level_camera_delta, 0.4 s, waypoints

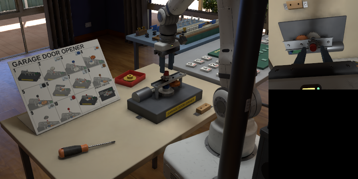R 125 470 1161, -1 100 1, -73 0 -68, 43. Base. Camera 645, -1 44 90, 100 3 0

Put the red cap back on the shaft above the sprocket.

R500426499500500500507
